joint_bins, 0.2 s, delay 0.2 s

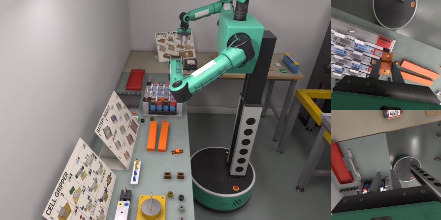R joints 53 103 -61 126 -88 80 116, 358 -504 351, -1 -1 -100, -100 0 1, 26. L joints 62 27 -86 117 63 -93 98, 426 43 209, 0 -1 -100, -17 99 -1, 30. Torso joints 865. Base. Camera 447 1594 1056, 2 -84 -55, -100 -3 1

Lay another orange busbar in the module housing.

128 127 129 129 128 129 129 60 128 129 128 129 128 129 127 40 128 129 91 128
